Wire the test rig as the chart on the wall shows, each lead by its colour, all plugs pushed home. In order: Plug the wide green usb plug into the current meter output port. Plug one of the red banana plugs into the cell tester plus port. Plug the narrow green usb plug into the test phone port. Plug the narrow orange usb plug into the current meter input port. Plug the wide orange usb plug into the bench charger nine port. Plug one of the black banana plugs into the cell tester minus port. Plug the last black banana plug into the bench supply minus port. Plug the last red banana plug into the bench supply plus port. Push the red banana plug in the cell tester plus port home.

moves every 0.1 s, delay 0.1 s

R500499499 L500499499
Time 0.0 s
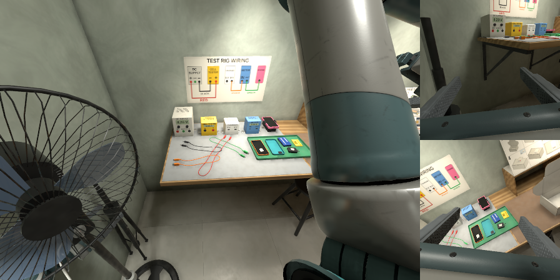C536 R624540364510550586583544465128e542482334 L389668344538507592592487463128e407659209 E473536

E506501
E523503
E549505
E579508
E607511
R500499498 E632514
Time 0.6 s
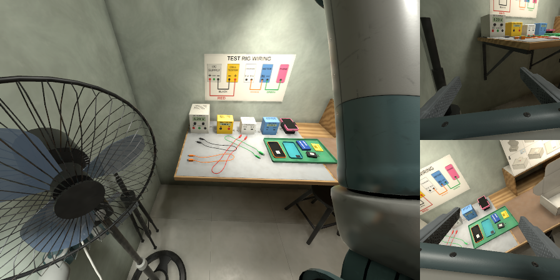C538 R649540336527550582574544449128e563481323 L415667365556507582582487445128e404658229 E484537

E653517
E667518
E675519
E676519
E671519
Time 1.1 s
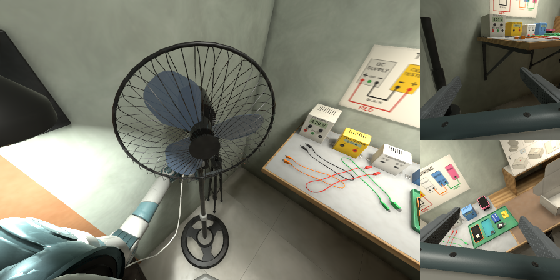C543 R680538194579550536513544411128e612479248 L542665384599507515516487402128e435656299 E531542

E659518
E641515
E617513
E589510
E558506
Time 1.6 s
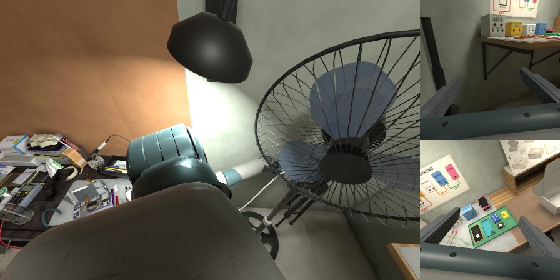C547 R605536079582550471448544427128e594478166 L638664312581507442444487418128e502655326 E575547

hold
hold
hold
hold
hold
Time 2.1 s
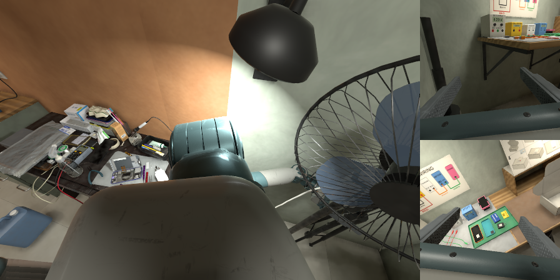C548 R581536065576550459437544435128e583477153 L649663291572507431432487428128e517654324 E584548

hold
R499500500500500501460 L499499500500500500460
R498501501499501505460 L499499500500500500460
R498502501498502511460 L499499500500500500460
R498503502496503518460 L499499500500500500460
R499503502494504524460 L499499500500500500460
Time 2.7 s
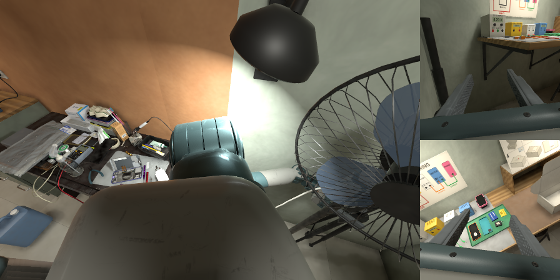C548 R581537066571556458433537436057e587480156 L649663291572507431432487428047e517654325 E584548

R498502504492506532475 L499499500500500500460
R498501505489508539500 L499499500500500500466
R499496508485510544500
R502492510482511546500
R505487513479512546500
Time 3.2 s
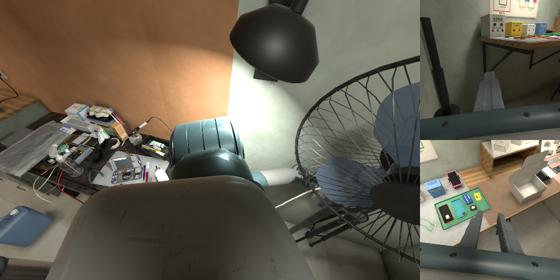C548 R581537067539574445420498440032e600496170 L649663291572507431432487428000e517654324 E584548

R509483515477513545500 L500499501
R514479518474512543500 L503500506501497499500
R519477521472512541500 L506502512502494499500
R525477525469510540500 L510504521504489499500
R530477528467510538500 L513505528506485499500
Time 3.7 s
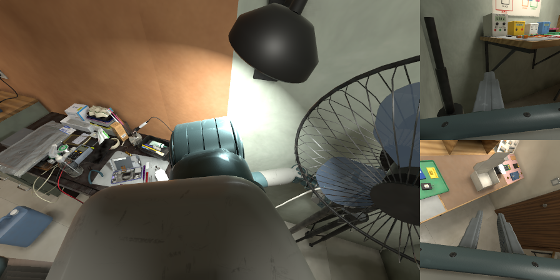C548 R586529074483556419434432467032e614543193 L651664293575508435435489424000e516655324 E584548

R535478531465508537500 L514505535507483500500
R539480534464507535500 L513506539508481500500
R543483537462505533500 L508507542508481501500
R545486540461503531500 L501510541509482502500
R547489542459502529500 L487514537508485505500
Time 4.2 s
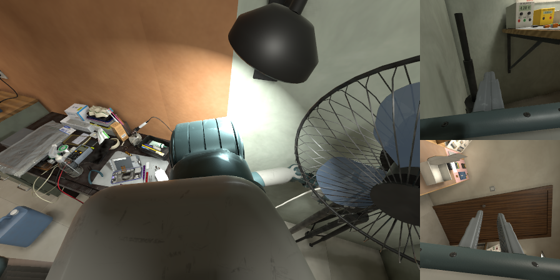C548 R599522086462507408468405506032e611579198 L655667306587513452452496412000e513655323 E584548

R547492544458500527500 L474518531508489508500
R547494547457499525500 L461523526507493512500
R546496549457497523500 L453525522507496514500
R545496552456495522500 L446527520507498515500
R544497555455493520500 L441528519507499516500
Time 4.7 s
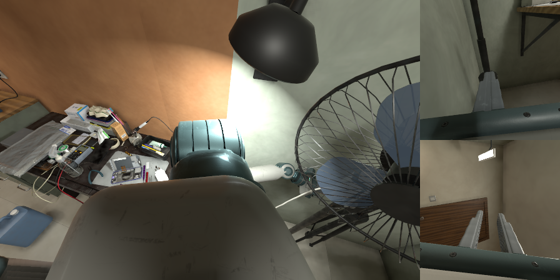C548 R619519105472442424501420561032e591624183 L642676318589531466464500407000e498654329 E584548

R542497559455492519500 L435529519507500517500
R540498563454491517500e453538406 L431528518507501518500
R538499568454490516500e457523400 L427527518508502519500
R536501572453489515500 L425526516508503520500
R534503575453488514500 L423523516508503520500
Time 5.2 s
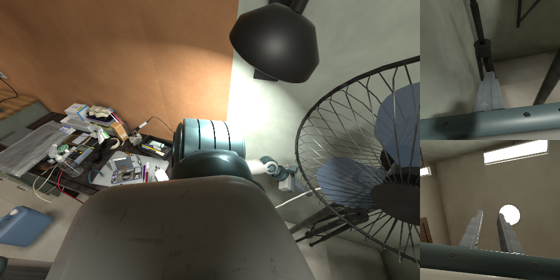C548 R636519130497405468505468595032e574639151 L617687325578554469463501407000e479650335 E584548

R531506577453488514500 L421521515508504519500
R529510578452488513500 L420518515508504519500
R527514577452489513500 L419516511508506518500
R525519574452490512500 L423512499507509517500e458470521
R524524570451492512500 L430509483506512514500e464472518
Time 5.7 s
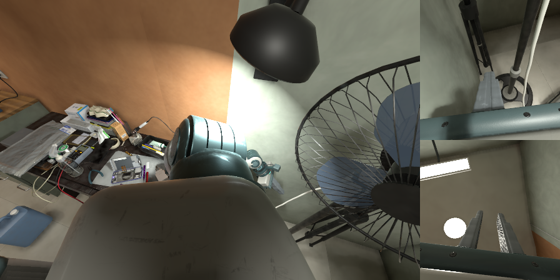C548 R647523156513403522491521597032e567632123 L590693330563572472458501409000e464642341 E584548

R523529563451494511500 L444504465504516509500
R522533556450496510500 L457500450502519505500
R522537546450499508500 L468496439500521502500
R522540538450501507500 L475495434499521500500
R522542531450503505500 L478494432498521499500
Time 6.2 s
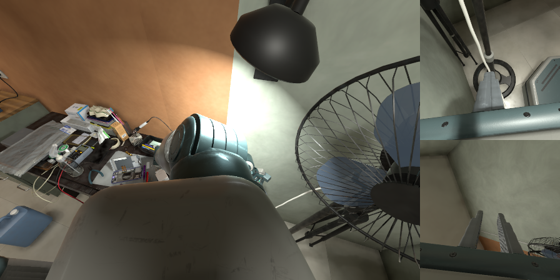C548 R656535180521437575479572566032e568604096 L571695316549579464440500420000e454635346 E584548

R520542526449504503500 L478494433497521498500
R516542523449504500500 L478493436497521498500
R512542521450504497500 L478494441497520498500
R505543521450502494500 L481494450498517499500
R498545521449500493500 L484496461498513499500
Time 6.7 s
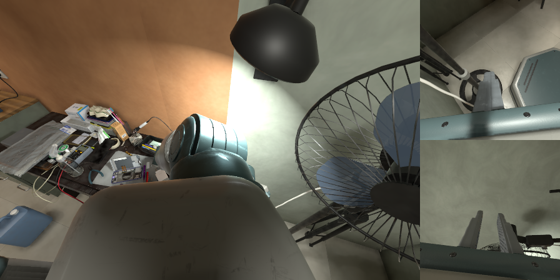C548 R663555193526500597479598506032e574570086 L562693290538577449420500440000e454636344 E584548

R490549519449498492500 L489497475499509499500
R483553516448496491500 L493498486
R477558509448495490500
R472560501448495489500
R469560490448495489500e512456514
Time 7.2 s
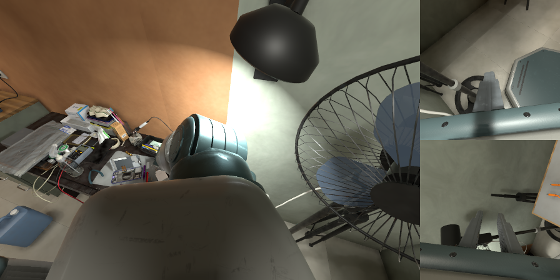C548 R657575199524557579491582444032e579550089 L560692283535577446415500447000e455637344 E584548

R468558480448496487500
R468552471449496485500
R469545465450497482500
R473532463455498479500
R477519466461499478500
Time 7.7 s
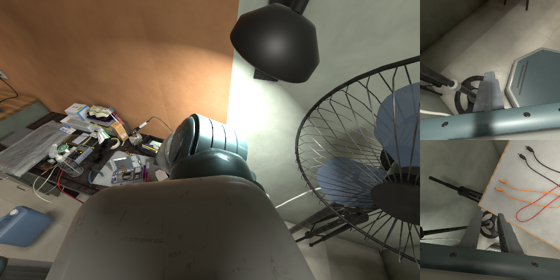C548 R645596189536588531506531405032e582538093 L560692283534577446415500447000e455636344 E584548

R483507472470499480500
R488500480479500483500e506488509
R493497488487500489500
hold
hold
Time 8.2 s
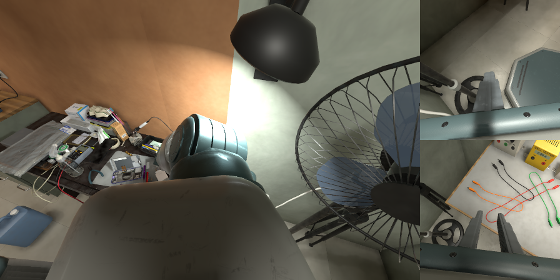C548 R641597182553584507510502400032e584534095 L560692283534577446415500447000e455637344 E584548

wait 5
R498499500
hold
L499499500
R498499500
hold
hold
E493500
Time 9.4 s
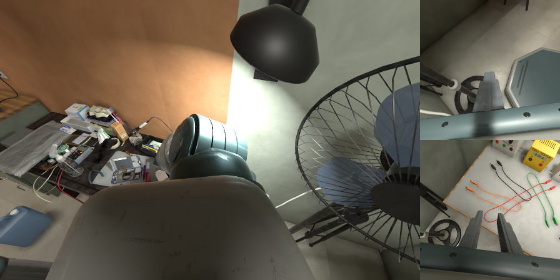C548 R640597181554584505510500400032e584533096 L560692283534577446415500447000e455636344 E584548

E471498
E439496
E404493
E375491
E357490
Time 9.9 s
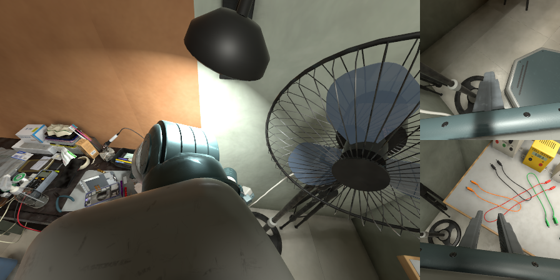C547 R648598218551584519534500406032e615534121 L544692296547577456432500427000e428637328 E569547

E353490
E362490
E385492
E419494
hold
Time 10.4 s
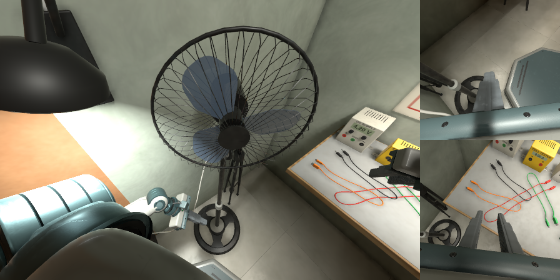C545 R620599316527584547587500451032e659535221 L491693308564577497495500400000e381638257 E529544

hold
hold
hold
hold
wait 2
B500499500
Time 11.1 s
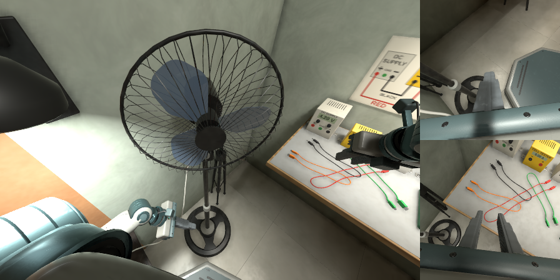C544 R610599328521584550592500461032e659535238 L482693307564577504506500400000e379638244 E523544

B501495499
B501488499
B502481498
B503474498
L501499498 B504467497
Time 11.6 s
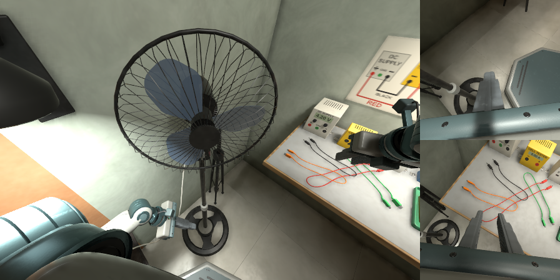C544 R611599328522584550592500460032e659535238 L483693307564576504506500400000e380638244 E523544

B505461496
B505456495
B506450495
B506445495
B507440494
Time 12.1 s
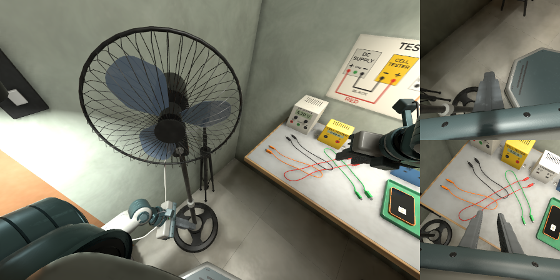C544 R611599328522584550592500460032e659535238 L483693307564576504506500400000e379638244 E523544

B508436493
B508432493
B508430493
B508427492
B509425492
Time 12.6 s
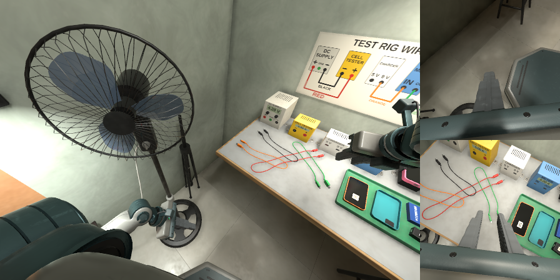C544 R610599328521584550592500460032e655535239 L482693307564577504506500400000e375638245 E523544

B509424492
B509424493
B508423492
B508424492
B508426492
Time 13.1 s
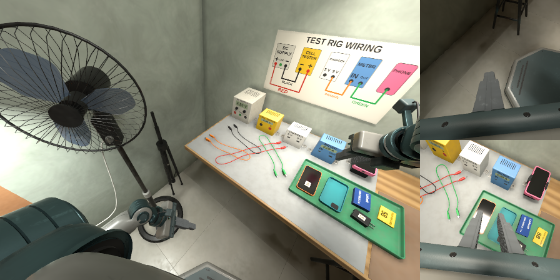C544 R610599328521584550592500461032e658535238 L482693307564577504506500400000e379638244 E523544

B509428493
B509430493
B508433493
B507437494
B507441494
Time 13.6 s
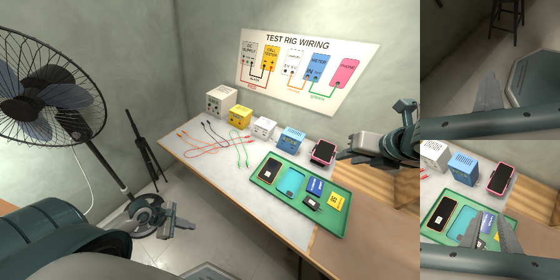C544 R610599328521584550592500461032e658535238 L482693307564577504506500400000e378638244 E523544

B506446494
B505452495
B505458496
B505463496
B504469497
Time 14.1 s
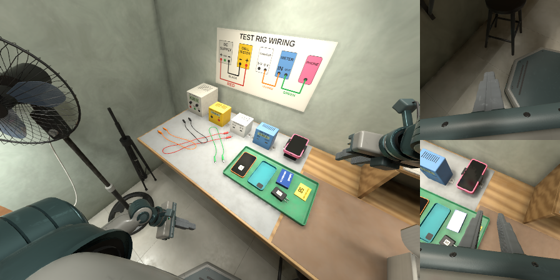C544 R610599328521584550592500461032e656535239 L482693307564577504506500400000e376638245 E523544

B503476498
B502483498
B501490499
hold
hold
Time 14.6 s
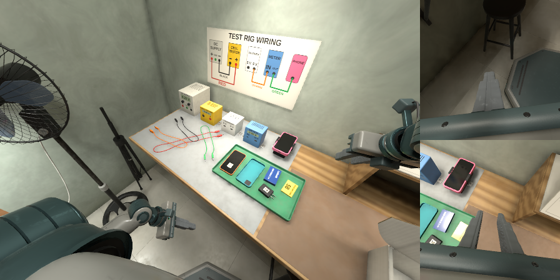C544 R610599328521584550592500461032e658535238 L482693307564577504506500400000e378638244 E523544

hold
hold
hold
R492502503498493497493 L501497502506505499529
R482506507496485494500 L501495504513511498500
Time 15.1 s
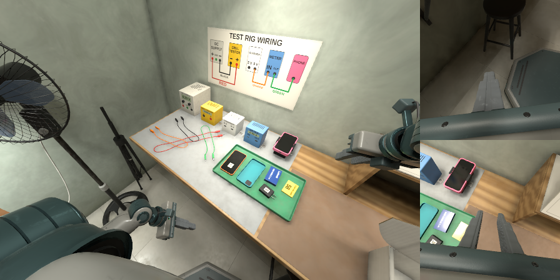C544 R610599329521584550592500461025e658535238 L482693307564576504505501400006e378638244 E523544

R468511514494473489500 L502492507523519497500
R457515520492463486500e485493538 L502489510531526496500
R447519525491453482500 L503484510540533495500
R441522528490447480500 L502480510546537495500
R437524529491443478500e470494557 L501476508551540495500
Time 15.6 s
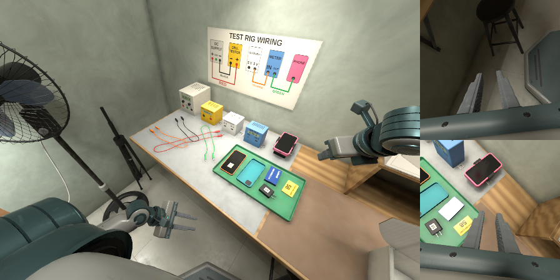C544 R595605336513586549598480508025e653533253 L483689310571570511474540412029e370631250 E523544

R435524530492442478500e468495557 L499472507554540495500
R434524530494440479500e466495554 L497467505556540495500
R434524530496440479500e463496553 L495462503556539494500
R436523529497441480500e461496550 L493457503555537493500
R439522528499443481500e460499547 L492452503554534493500
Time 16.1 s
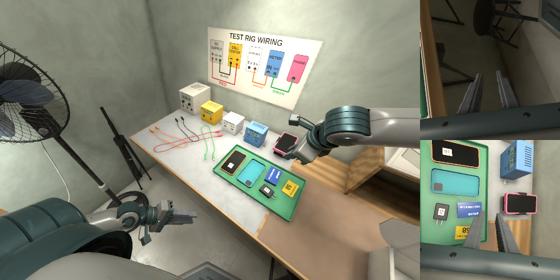C544 R571615348501588547555460573025e640531274 L483677312583554516449584481029e355610270 E523544

R442521527500445482500e461500543 L490447505551531492500e484415591
R445520526502448483500e462502539 L489443505548529490500e492420578
R445520525503448484500e461502537 L490437507546530489500e497426564
R443521526504446483500e458503537 L491432510546532488500
R439522527506443483500e453504538 L494430516548534489500
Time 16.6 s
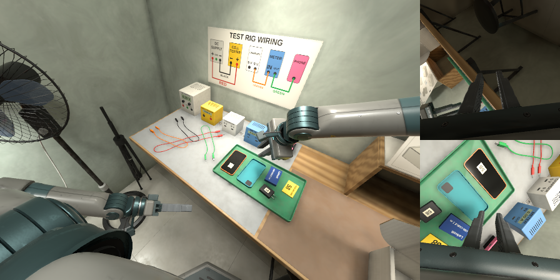C544 R549623358490589544485455588025e624530289 L480656316593534510466577554029e351581297 E523544

R437523528508441482500 L496433525551534491500
R436523529509440482500 L498439535555533492500
R436523530511439482500 L499444543557530494500
R437522529512441483500 L501448549559527494500
R442520527513445485500e450515527 L501450552560525495500
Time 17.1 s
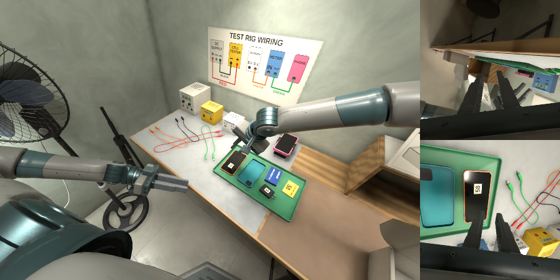C544 R528631369479589541425458551025e609532300 L479635327597524491502529596029e352569303 E523544

R449517523512453488500e456515522 L501450554561523495500
R460513518511462490500 L500450554562522495500
R472509512508473493500 L499449554563522495500
R483505507505484496500 L498448553563522496500
L497447553564522497500
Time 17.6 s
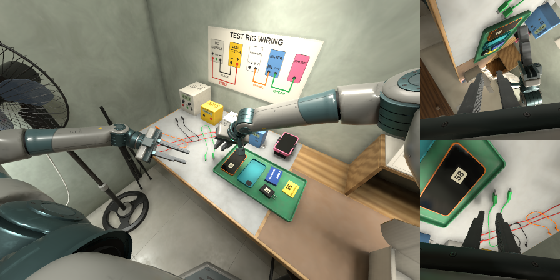C544 R510637377470587538405469496025e593537309 L479614350593530481533445576029e355569308 E523544

L496447552564522499500
R499498499501499500500 L494447552563523502500
L493447553562522506500
L492449552559521509500
R501499498 L493452550552518511500
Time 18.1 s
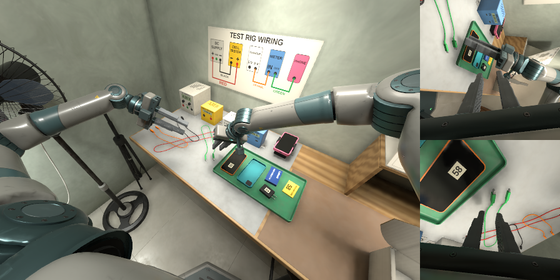C544 R509638377469587538405469493025e592538309 L477596368588545484546412508029e359573315 E523544

L493458544544514511500
L494465535533509510500
L495473525523506508500
L497483514514503505500
hold
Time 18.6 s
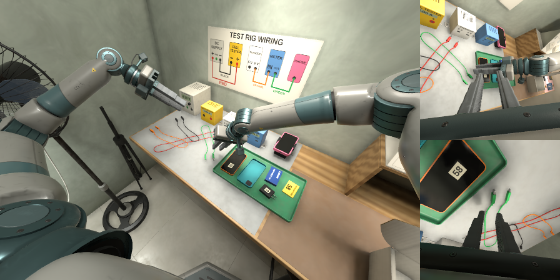C544 R509638377469587538405469493025e592538309 L474582383579561498554428457029e368574326 E523544

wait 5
R501499498 L501499497
hold
hold
hold
R499505493500499500496
